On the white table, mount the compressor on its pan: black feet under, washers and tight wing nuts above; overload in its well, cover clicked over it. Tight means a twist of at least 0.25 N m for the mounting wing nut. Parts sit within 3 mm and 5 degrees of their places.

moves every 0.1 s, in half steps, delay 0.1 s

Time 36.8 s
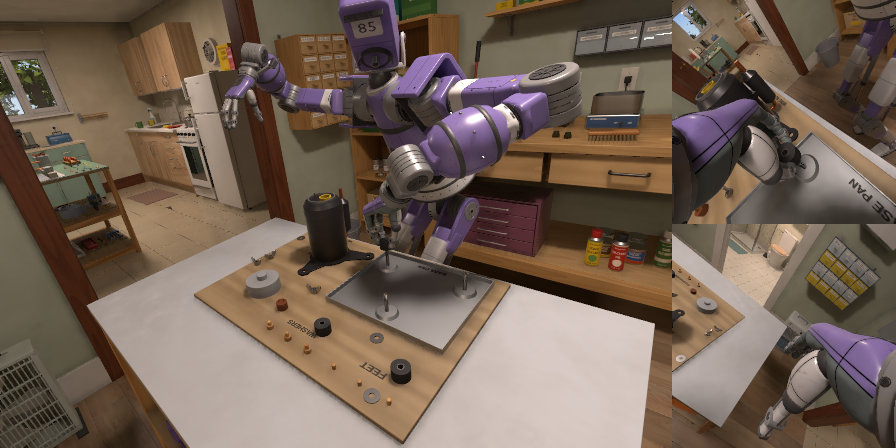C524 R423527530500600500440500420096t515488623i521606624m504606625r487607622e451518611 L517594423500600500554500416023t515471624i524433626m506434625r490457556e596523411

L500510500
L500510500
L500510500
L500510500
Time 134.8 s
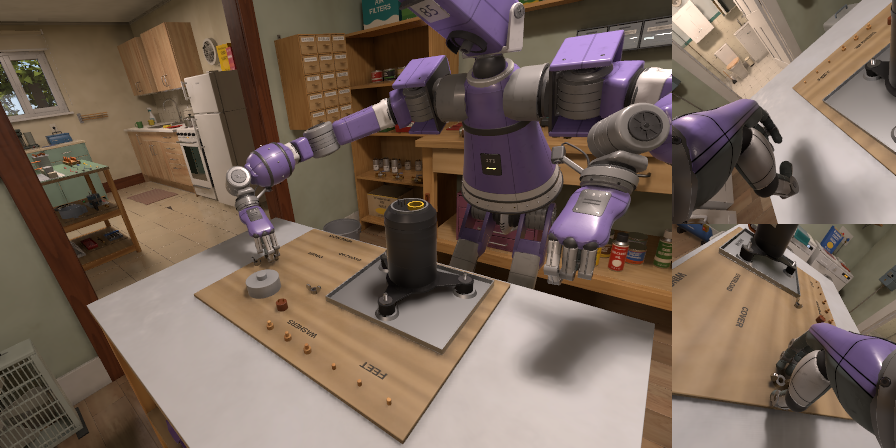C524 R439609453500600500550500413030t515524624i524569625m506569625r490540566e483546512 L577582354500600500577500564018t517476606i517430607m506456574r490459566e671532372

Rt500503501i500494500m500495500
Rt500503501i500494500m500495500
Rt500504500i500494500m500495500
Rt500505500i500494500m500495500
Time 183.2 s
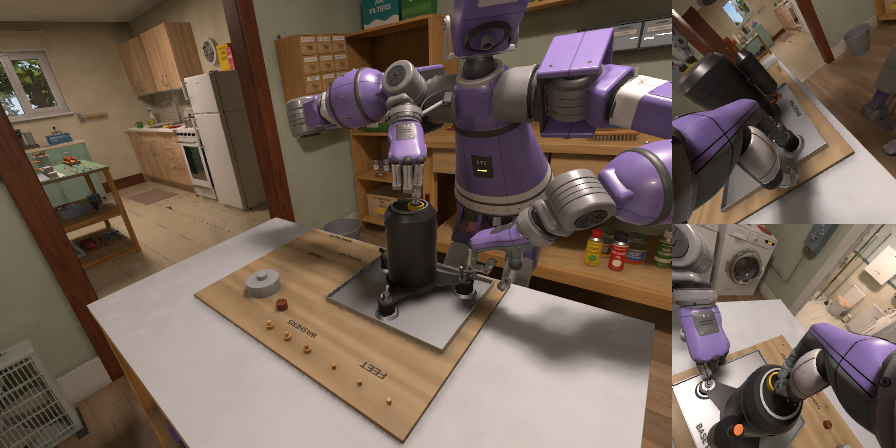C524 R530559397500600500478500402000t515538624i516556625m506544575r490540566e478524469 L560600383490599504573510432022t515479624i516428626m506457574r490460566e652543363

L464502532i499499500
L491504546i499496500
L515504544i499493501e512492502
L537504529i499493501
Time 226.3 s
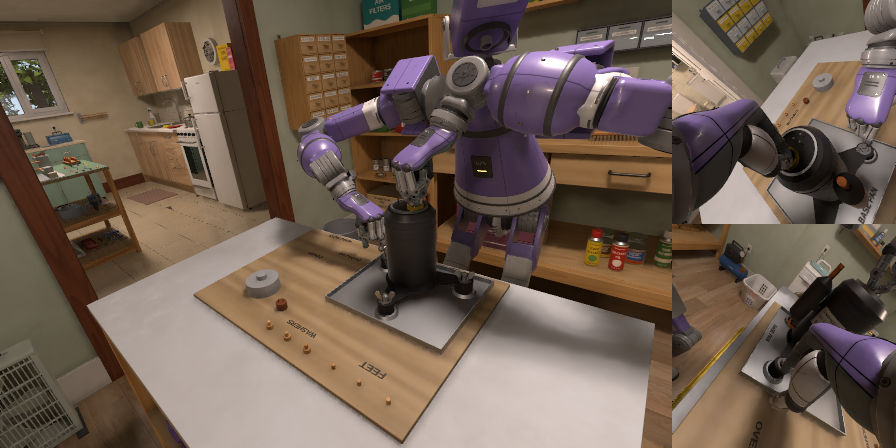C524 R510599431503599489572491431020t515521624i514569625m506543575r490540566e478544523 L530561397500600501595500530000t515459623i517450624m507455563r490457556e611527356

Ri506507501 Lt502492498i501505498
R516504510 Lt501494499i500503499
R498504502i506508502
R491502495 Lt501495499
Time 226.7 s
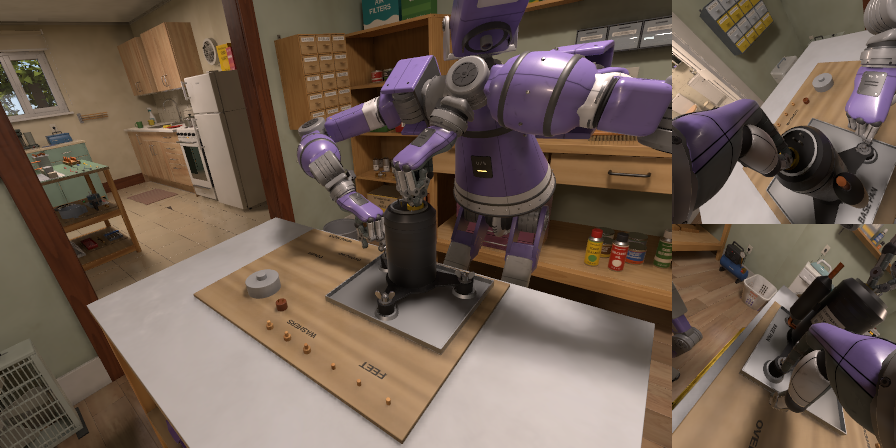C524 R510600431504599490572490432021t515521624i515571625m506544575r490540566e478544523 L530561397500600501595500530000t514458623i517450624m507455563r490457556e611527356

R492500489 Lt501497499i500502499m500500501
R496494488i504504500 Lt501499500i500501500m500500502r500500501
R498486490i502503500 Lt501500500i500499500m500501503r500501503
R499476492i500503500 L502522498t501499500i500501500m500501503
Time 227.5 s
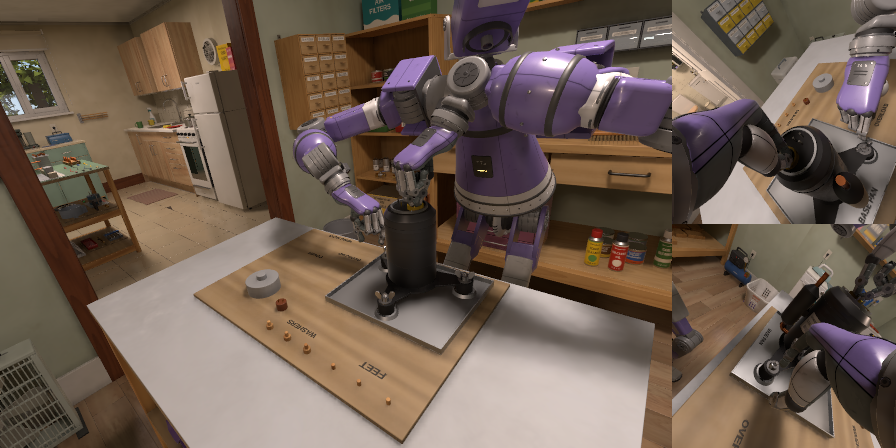C524 R508593429504599491575491434024t515521624i519576626m506544575r490540566e477543520 L530561397499600501595501530000t514458623i517449624m507456566r490458559e611528356

Ri497498499 Lt502492498i501507498
Lm500499498
Rt500499500i499501500 Lr500499499
Rt500492501i501510502m500501511 L502524498
Rt500481501i504521501m499512532 Lm500500499
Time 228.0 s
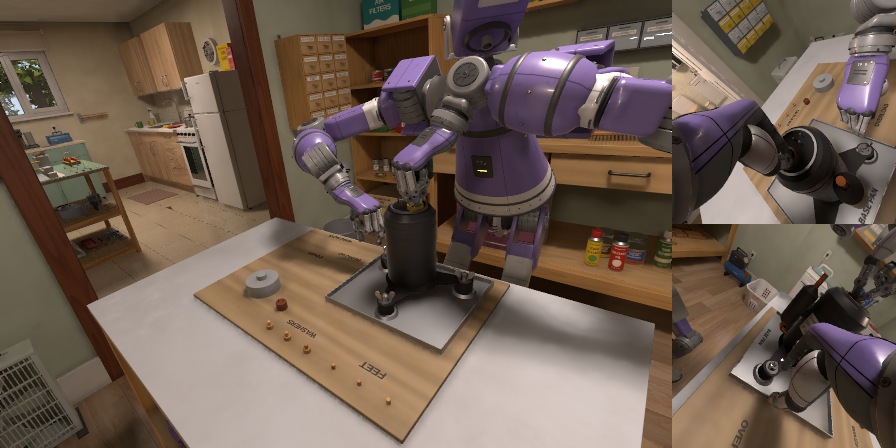C524 R508593429504599491575491434022t515521624i515573625m506544575r490540566e477543520 L530561397499600501595501530000t514458623i517449624m507455564r490457557e611528356

Rt500472499i504524499m499541546
Rt500475497i506522497m500554537
Ri505513498m501544518
Rm501527503 Lt501493497i501506497
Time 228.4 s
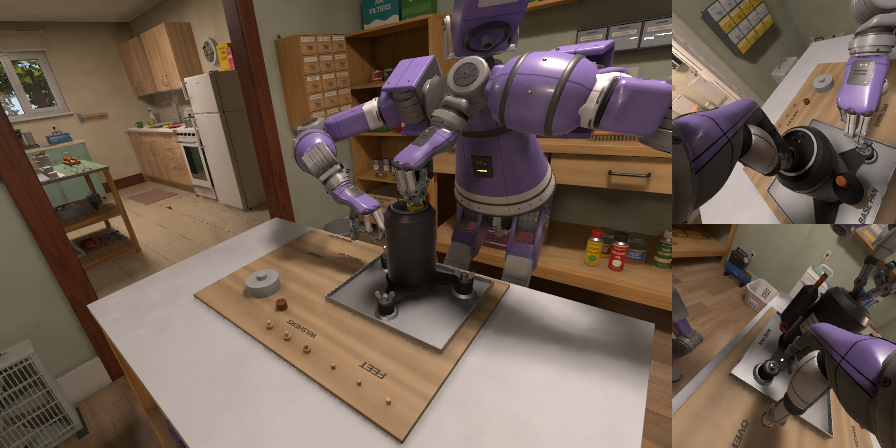C524 R508593429504599491575491434080t515494624i520600626m505579623r490540566e477543520 L530561397499600501595501530000t514458623i517449624m507455563r490457556e611528356

Rt500498500m501512499 Li501505497
Lt501494497
Li501505498
R495502497t500508502i500497501m500498500 L500518498t502489496i502510496
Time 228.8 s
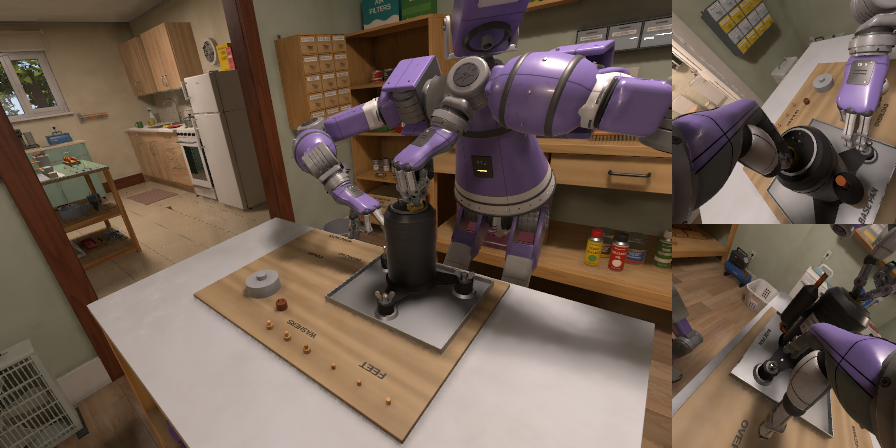C524 R508593429504599491575490434096t515487623i523605625m506606626r490540566e477543520 L530561397499600501595501530000t514458622i517449623m507455563r490457556e611528356

R479502485502506500500t500512502i500491501m500492500 L502500498t503480491i504518491
R459502472502512502500t500512501i500488501m500489500 L509478493t504476489i505522488
R442502462502516502500t500511500i500490500m500489500 L532466471t504478490i505522489
R435504455502518502500t500509499i501491499m500489499e493500467 L559468449t505479491i504520490
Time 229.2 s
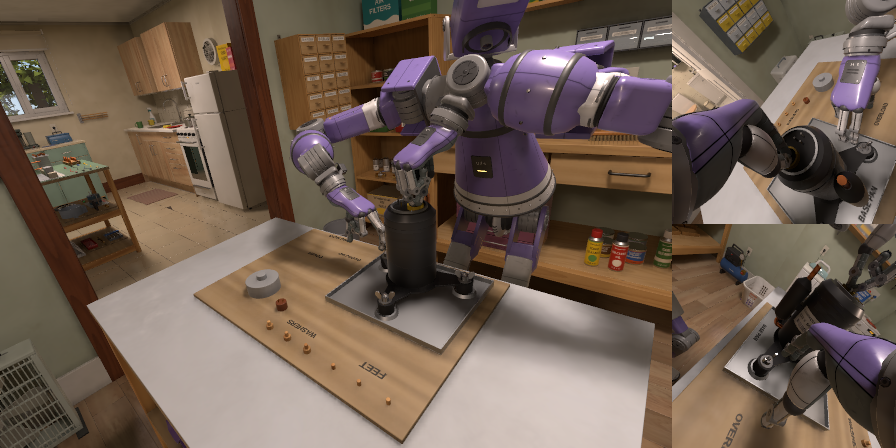C524 R504594426504600492572491431083t515499625i523595626m506599626r490540566e477544518 L530559396500600501595500530000t513457622i517449624m507455563r490456556e611527356

R432504454504520501500t500510500i501491500m500488500 L571484437500500498500t502505502i499495502m499502511r500503510
R453502469502514502500t500512500i500490500m500488500 L548494456r500505508
R482504489t500512500i500489500m500488500 L518502483r500503507
Rt500501500i500497500m500496500 Lr500500503
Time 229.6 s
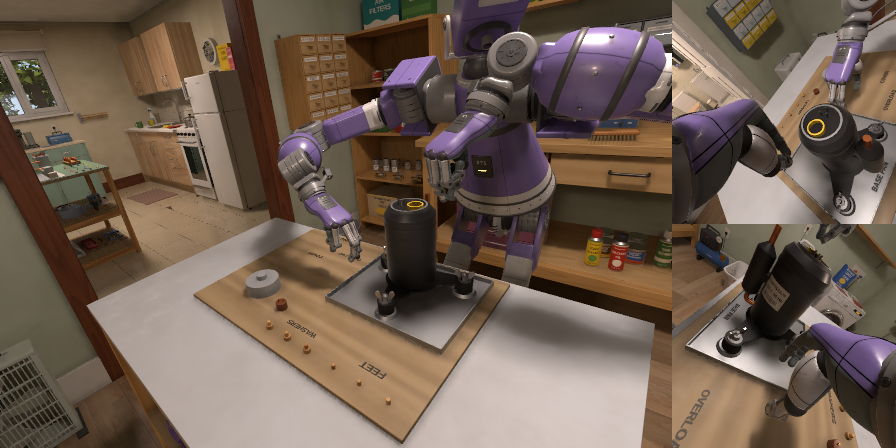C524 R491594418502600493563493423057t515511625i524583626m506584625r490540566e475544511 L543555385501600501595499530000t514460623i516446625m506457571r490460563e629525356

Rt501513498i499493499m500493499r500500499
Rt500501500i500496500m500497500r500499500
R500500500t500503500i500496500m500496500r500500501
R493500495500502500500t501514497i500491498m500492498r500500499 L507498493
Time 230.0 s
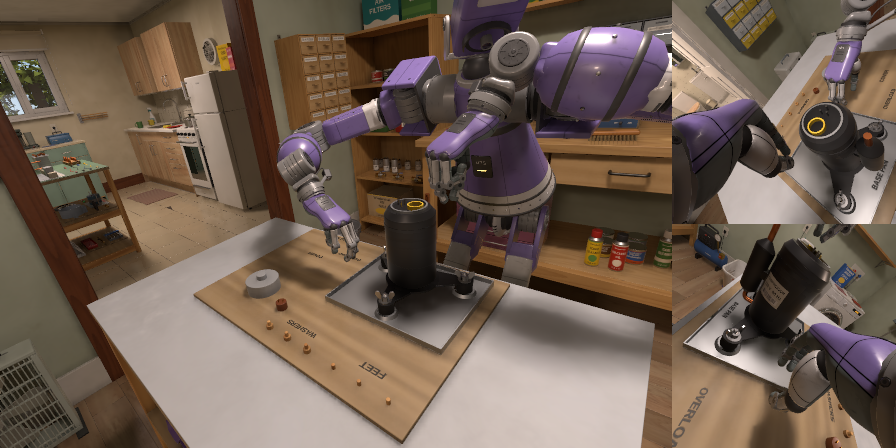C524 R491594418502600493563493422038t516522624i523575625m506575625r490540566e475544511 L542555385501600500595499530000t515462624i516444626m506457574r490460566e629526356

R473502482502508500500t499500500i500499500m500499500r500501500 L529494475
R455502468502514502500t500497501 L548490456500500502500
R446502464504516501500r500500501 L559488447
R441502460504518501500 L560488444
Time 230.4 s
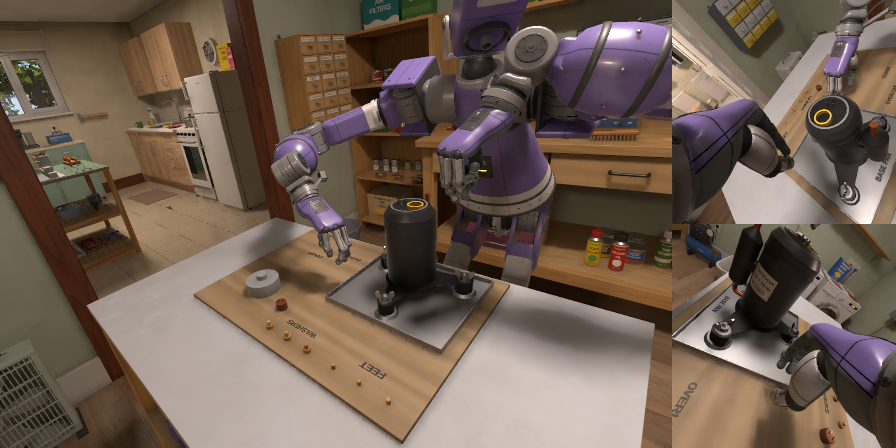C524 R485595414501600494558494419033t515524624i524572625m506572625r490541566e475545508 L548554380500600500595500530000t515462624i516444626m506457574r490460566e637526357

R433504456504520501500 L566494441
R426504453502522502500 L568498439
R423504449502522502500e499494441 L559500447
R424506451504522501500 L541502463
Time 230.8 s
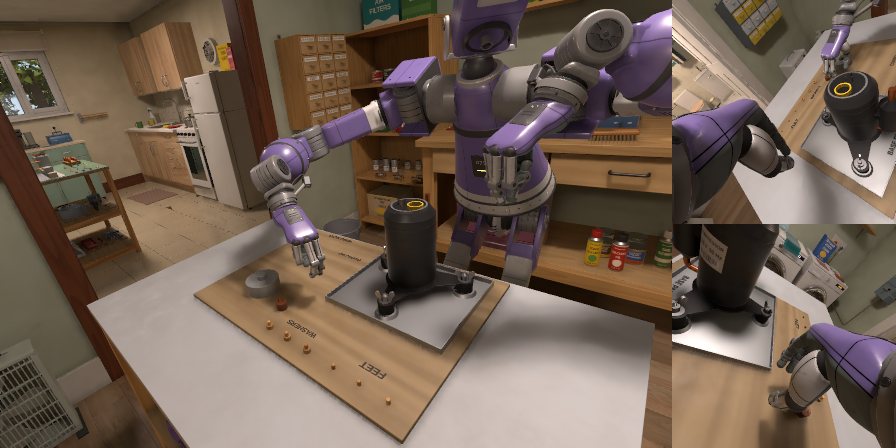C524 R471595405501600497546497411037t515521625i524573626m506574625r490540566e475546498 L562552368500600500595500530000t515462624i516444626m506457574r490460566e656525363

R428506454504520501500 L518502483
R439512461504518501500 L503500495
R462520473502512502500
R480524487
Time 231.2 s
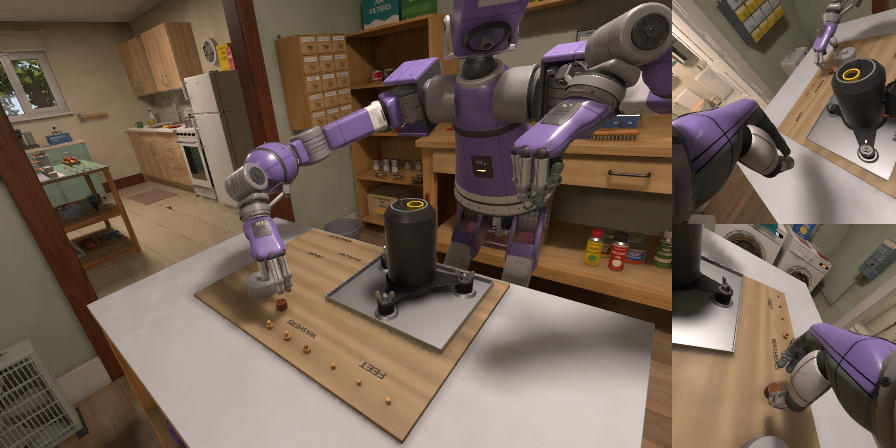C524 R457597396501600500533500406037t515521625i524573626m506574625r490540566e476545484 L567552363500600501595500530000t515462624i516444626m506457574r490460566e662525366

hold
L500500500
R500500500
hold
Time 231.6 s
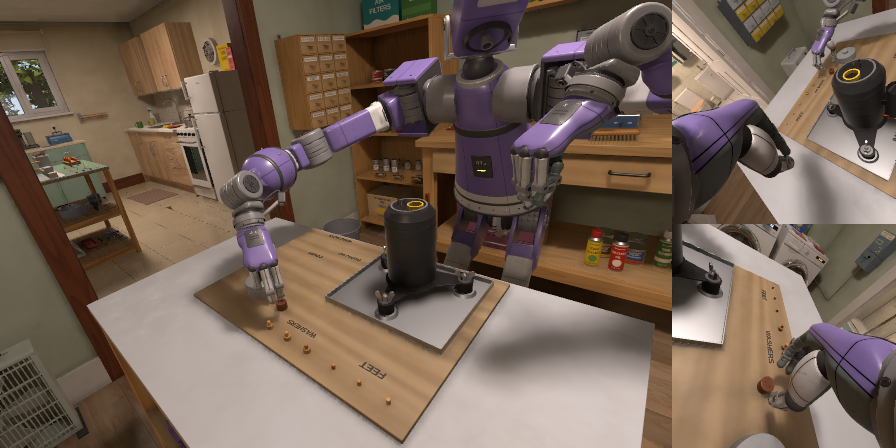C524 R454600394500600500531500405037t515521625i524573626m506574625r490540566e477546481 L567552363500600500595500530000t515462624i516444626m506457574r490460566e662525366

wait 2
R500500502
R502498502 L500500502
hold
R500500500
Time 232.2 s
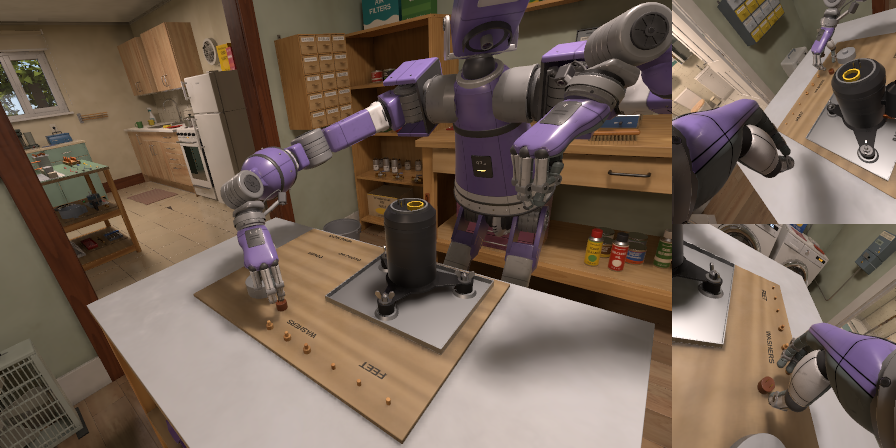C524 R454600394500600500531500405037t515521625i524573626m506574625r490540566e477546481 L567552363500600500595500530000t515462624i516444626m506457574r490460566e662525366

hold
hold
R504512501
R509528503500502500500
R509540505
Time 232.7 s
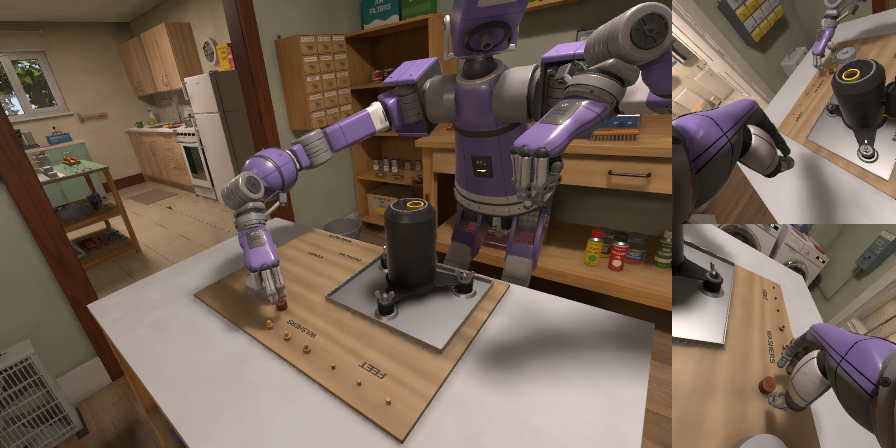C524 R455601394500600500531500405037t515521625i524573626m506574625r490540566e477546481 L567552363500600500595500530000t515462624i516444626m506457574r490460566e662525366

R505538503
R500526500
hold
hold
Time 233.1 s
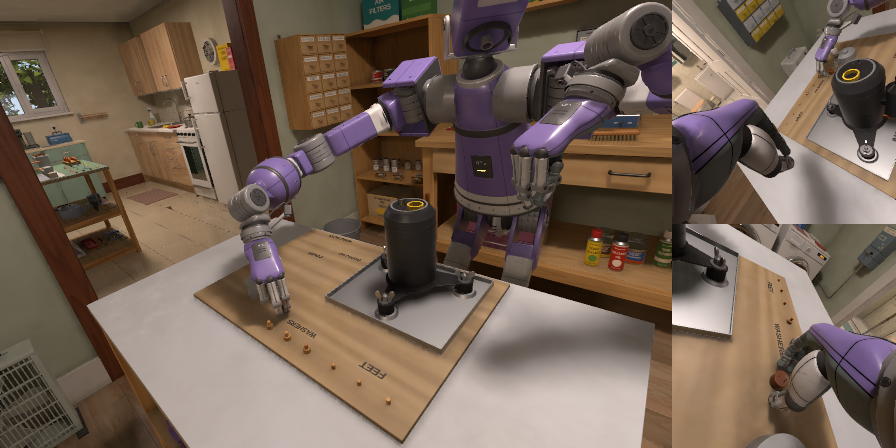C524 R455608395500600500530500405037t515521625i524573626m506574625r490540566e478550482 L567552363500600500595500530000t515462624i516444626m506457574r490460566e662525366

Rt500504500i500498500
Rt500508500i500493500m500494501
Ri500488500m500489501
Rt500506500i500494500m500488500
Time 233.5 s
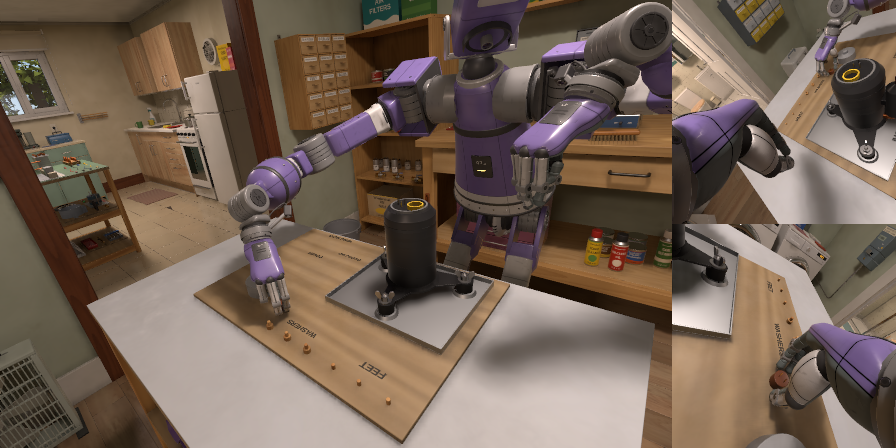C524 R455608395500600500530500405028t515526625i524568626m506571626r490540566e478550482 L567552363500600500595500530000t515462624i516444626m506457574r490460566e662525366

Rt500505499i500494499m500494499
Rt500502499i500498499
Rt500508498i499494499m500497499r500500498
Rt501514496i499492498m500494497r500500497
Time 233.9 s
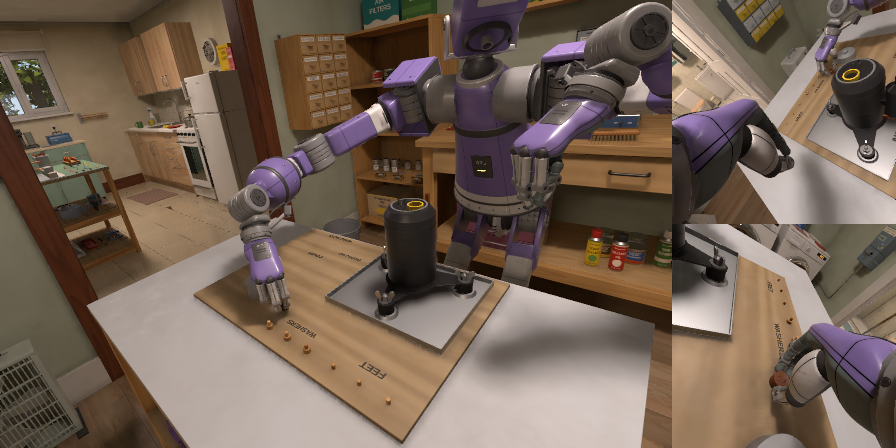C524 R455608395500600500530500405019t515529624i524563625m506562625r490540566e478550482 L567552363500600500595500530000t515462624i516444626m506457574r490460566e662525366

Rt502517495i498491497m500493497r500500497
Rr500500497
Rt502517495i498490497m499493497r500500497
Rr500500497
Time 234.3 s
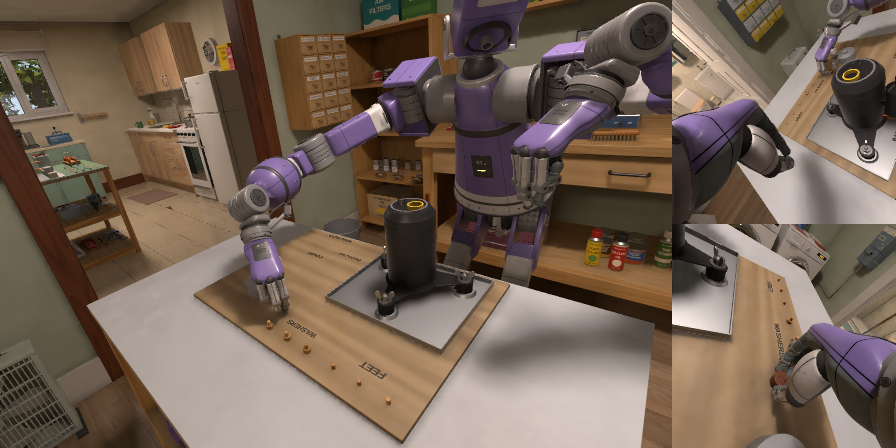C524 R455608395500600500530500405016t515531624i523562625m506561625r490540562e478550482 L567552363500600500595500530000t515462624i516444626m506457574r490460566e662525366

Rr500500497
hold
R502482500r500501497
R504458499
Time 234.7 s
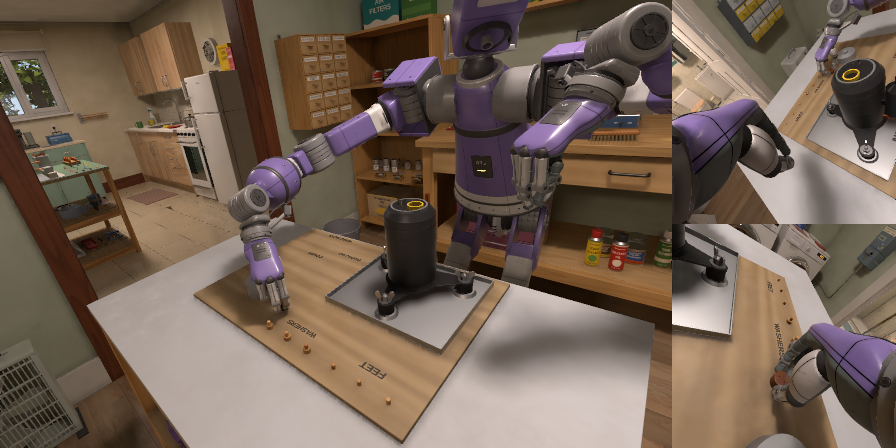C524 R456608395500600500530500405016t515531624i523562626m506561625r490541559e478550482 L567552363500600500595500530000t515462624i516444626m506457574r490460566e662525366

R518430499500498500500e486466516
R538414498500494498500r500501499e485460521
R552408496500494498500e487460518
R560406495500494500500
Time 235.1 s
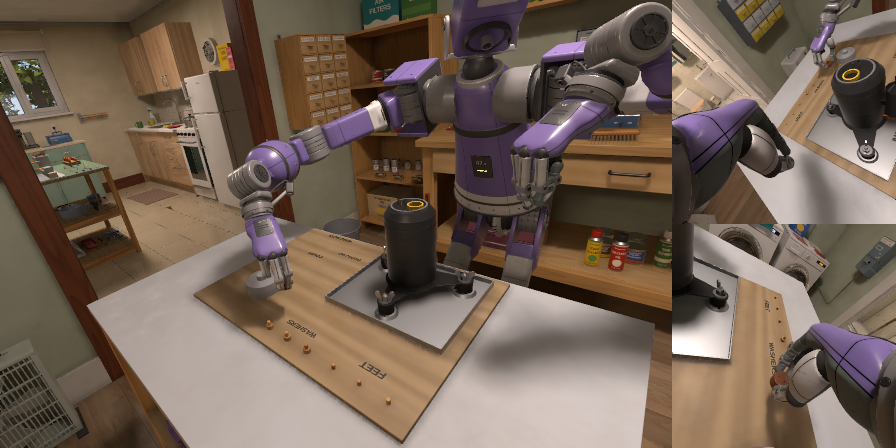C524 R461592394500600500532500405016t515531624i523562626m506561625r490542557e476544485 L567552363500600501595500530000t515462624i516444626m506457574r490460566e662525366

R560406495500492500500
R562406495500492498500
R566410496500494498500
R570416497
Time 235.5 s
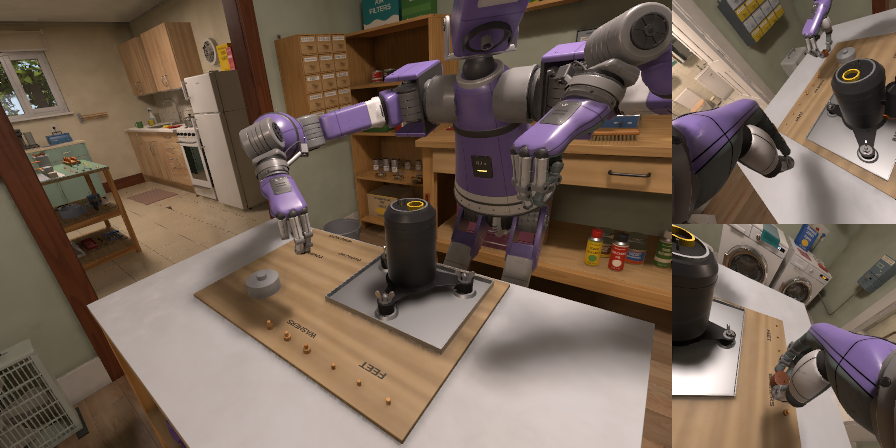C524 R474572393500600499537499407016t515531624i523562626m506561625r490542556e474536487 L567552363500600501595500530000t515462624i516444626m506457574r490460566e662525366

R579424500500502500500e497460494
R589434501500508500500
R598448505500514500500
R604462508502518498500
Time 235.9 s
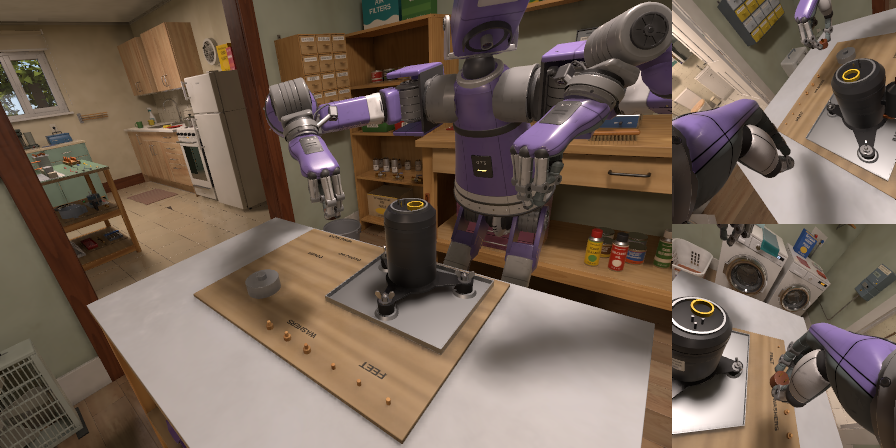C524 R492557393500600499534500406016t515531624i523562626m506561625r490542556e473529486 L567552363500600500595500530000t515462624i516444626m506457574r490460566e662525366

R607476510502522498500
R609486510500524498500
R607488510500526498500e507474467
R605492512500526498500e513470453
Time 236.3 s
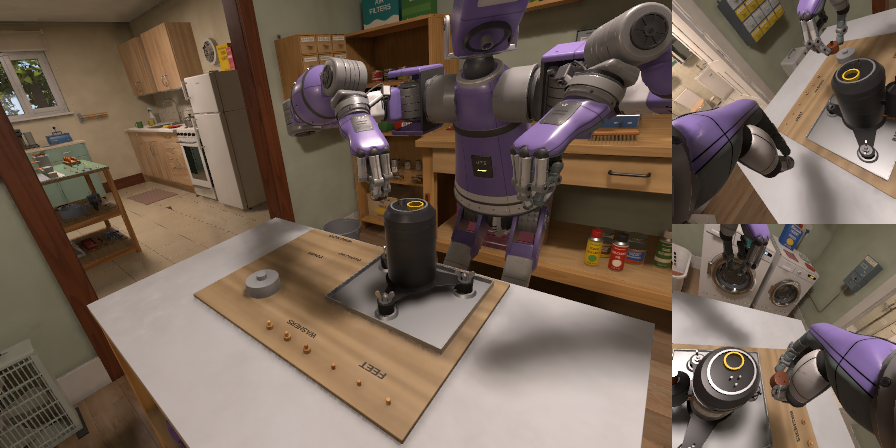C524 R515552395500600500518500402016t515531624i523562626m506561625r490542556e474524483 L567552363500600501595500530000t515462624i516444626m506457574r490460566e662525366

R582504510500520498500
R547520505500512498500
R518520501
R504510501500502500500
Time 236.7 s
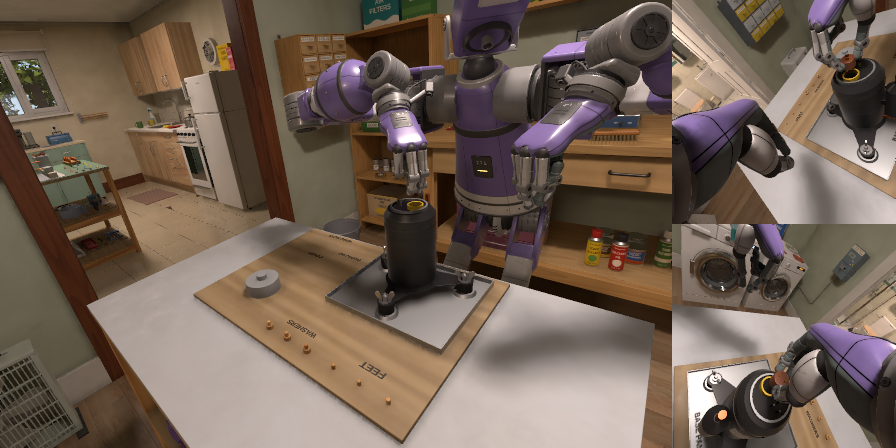C524 R530554397500600499506499400016t515531624i523562626m506561625r490542556e476521475 L567552363500600500595500530000t515462624i516444626m506457574r490460566e662525366

hold
hold
hold
R500504500
R500508500
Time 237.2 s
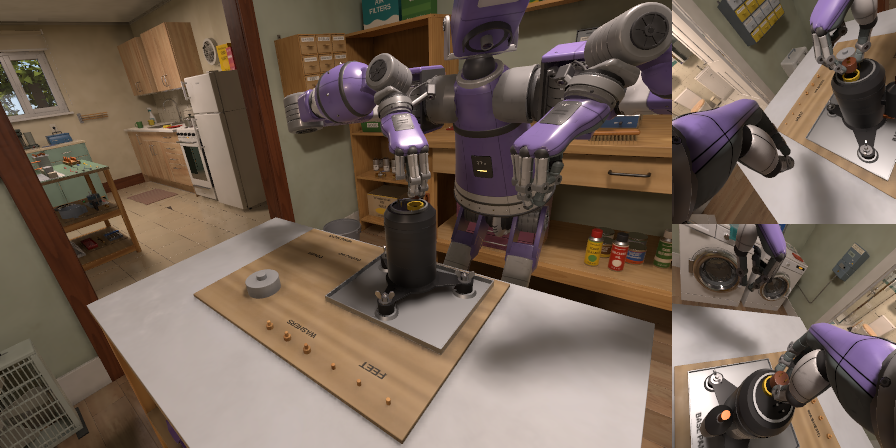C524 R530554397500600499505499400016t515531624i523562626m506561625r490542556e476521474 L567552363500600500595500530000t515462624i516444626m506457574r490460566e662525366

R500510500502500500500
R500510500
R500512500
R500510500
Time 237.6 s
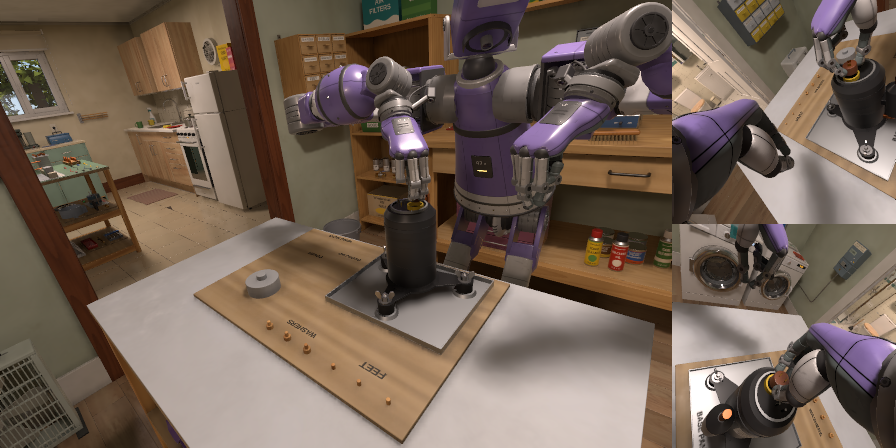C524 R530556397500600500505500400016t515531624i523562626m506561625r490542556e476522474 L567552363500600500595500530000t515462624i516444626m506457574r490460566e662525366

R500510500
R500510500
R500508500
R500498500
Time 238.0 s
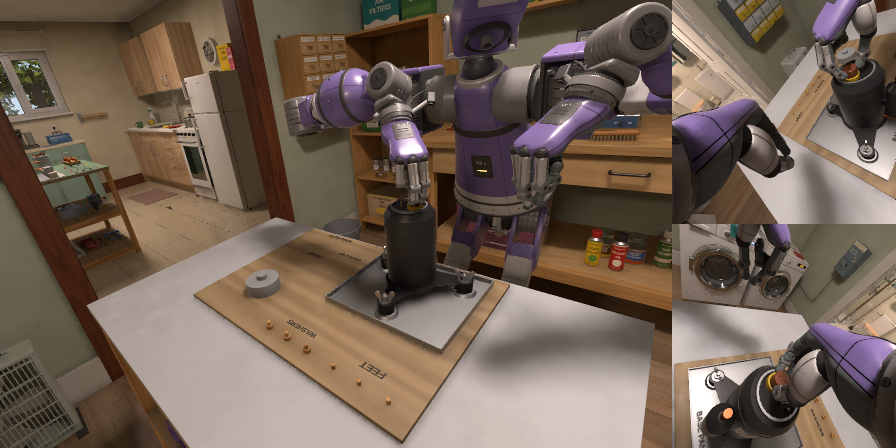C524 R530558397500600500505500400016t515531624i523562626m506561625r490542556e476524474 L567552363500600500595500530000t515462624i516444626m506457574r490460566e662525366

Ri499489496m500494498r500501499
hold
hold
hold
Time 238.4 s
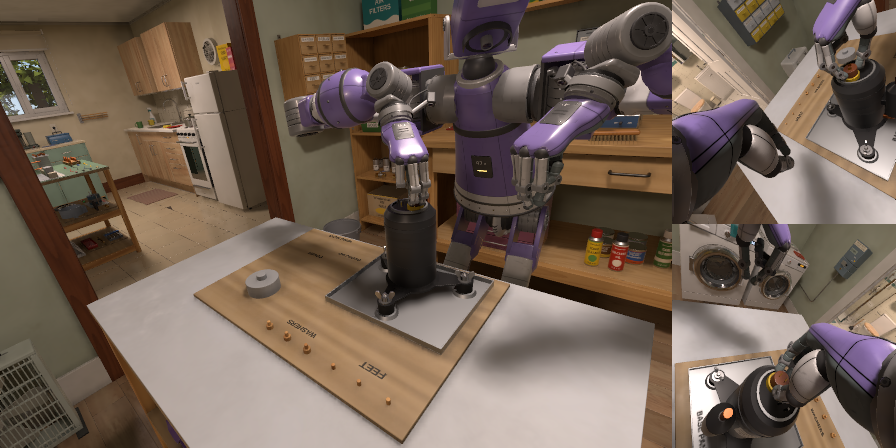C524 R530558397500600500505500400016t515531624i524562625m506561625r490543556e476524474 L567552363500600500595500530000t515462624i516444626m506457574r490460566e662525366

hold
Ri498491497m500493497
R498500502
R498502502
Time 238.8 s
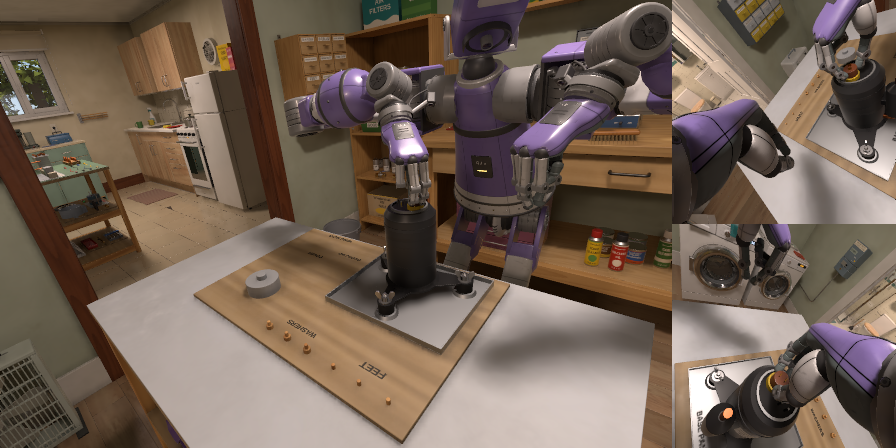C524 R530558397500600500505500400015t515531624i524562625m506561625r490543555e476524474 L567552363500600500595500530000t515462624i516444626m506457574r490460566e662525366

R498502502
R499504504
R501504504
R505502503
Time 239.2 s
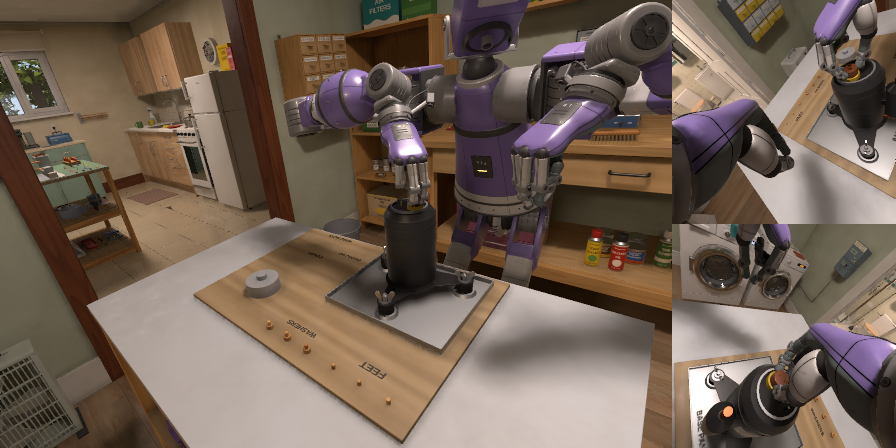C524 R530558397500600500505500400015t515532624i524563625m506561625r490543555e476524475 L567552363500600501595500530000t515462624i516444626m506457574r490460566e662525366

R506502501
R506502499
R504502497
hold
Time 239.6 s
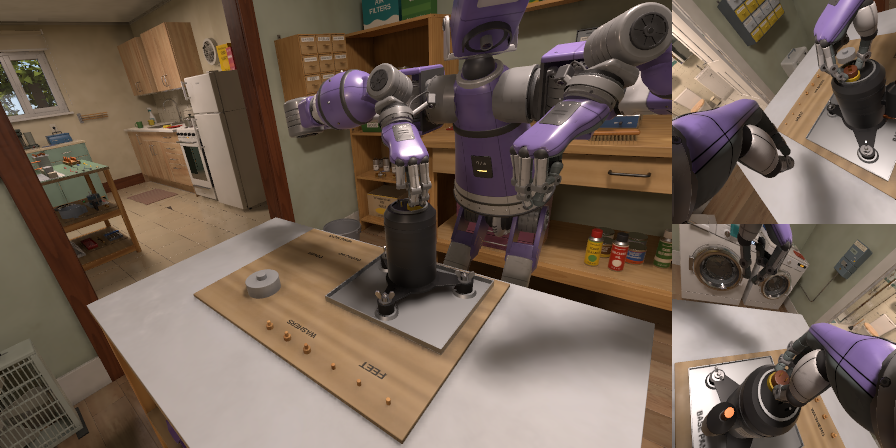C524 R530559397500600500505500400015t514532624i524563625m506561625r490543555e476524474 L567552363500600500595500530000t515462624i516444626m506457574r490460566e662525366

R501502496
R499502496
R497500496
R495502497
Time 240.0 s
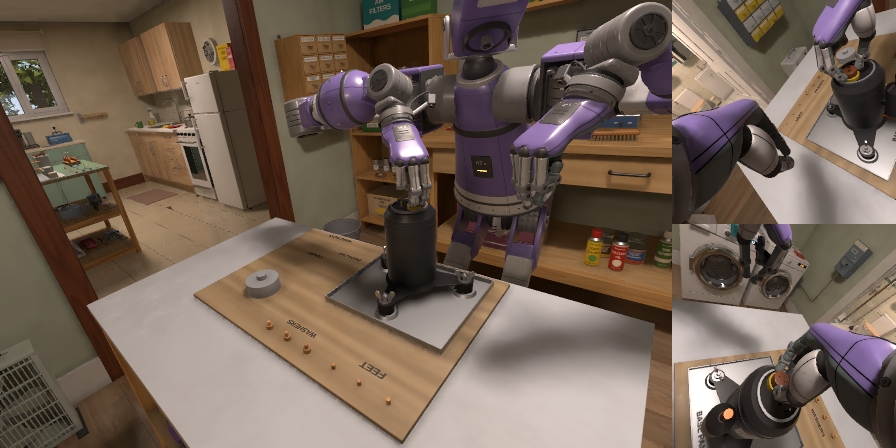C524 R530559397500600500505500400015t514531624i524562625m506561624r490543555e476524474 L567552364500600500595500530000t515462624i516444626m506457574r490460566e662525366

R496502499
R496502501
R496502503
R497502505
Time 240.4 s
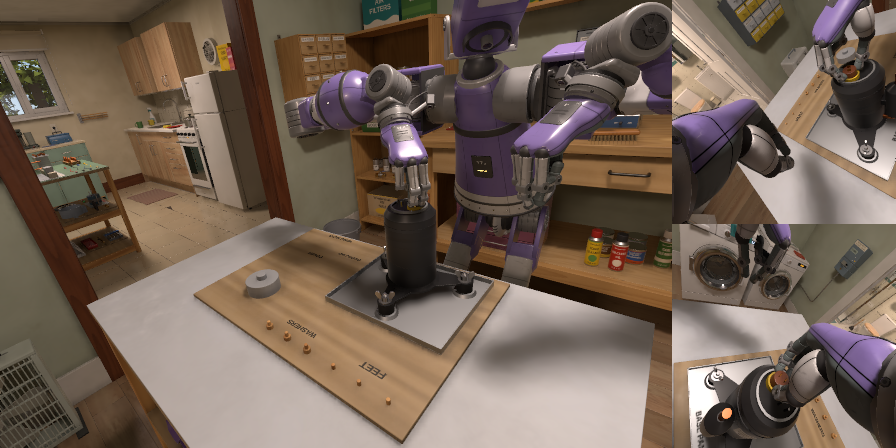C524 R529559397500600500505500400015t515531624i524562625m506560624r490543555e476524474 L567552363500600500595500530000t515462624i516444626m506457574r490460566e662525366

R499502504
R501502504
R502502502
R502502500
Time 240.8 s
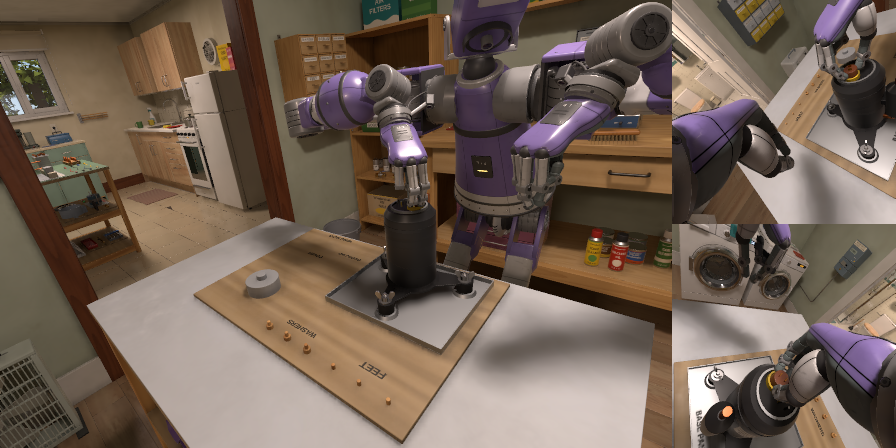C524 R529559397500600500505500400015t515531624i524562625m506561624r490543555e476524475 L567552363500600501595500530000t515462624i516444626m506457574r490460566e662525366

hold
hold
hold
R502502500
R502502500500500502500
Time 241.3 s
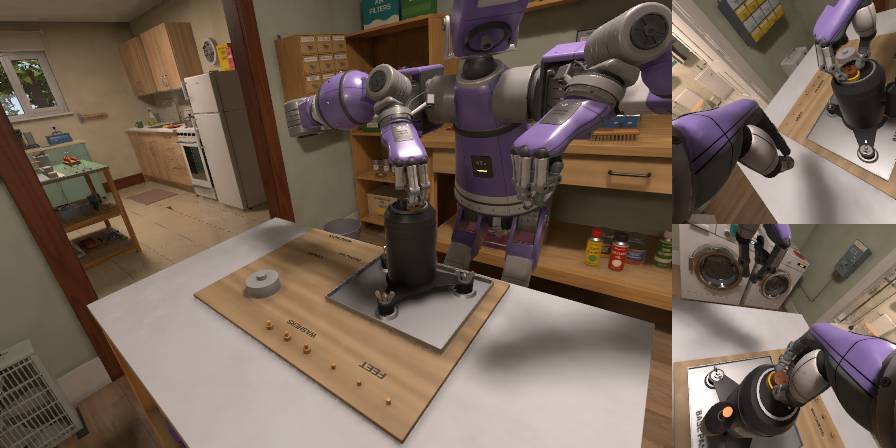C524 R529559397500600500505500400015t515531624i524562625m506560624r490543555e476524475 L567552363500600500595500530000t515462624i516444626m506457574r490460566e662525366

hold
hold
Rt501511497i499493499m500496499
Rt500503500i500498500m500499500
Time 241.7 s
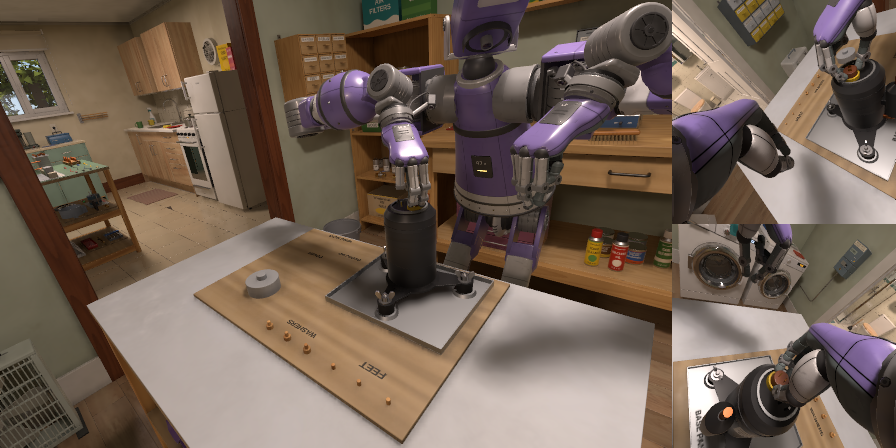C524 R530559397499600500505500400015t515531624i524562625m506560624r490543555e476524474 L567552363500600500595500530000t515462624i516444626m506457574r490460566e662525366

Rt500499500i500501500m500501500
Rt500499500i500502500m500502500
Rt500499499i500503499m500503500
Rt500498499m500503500
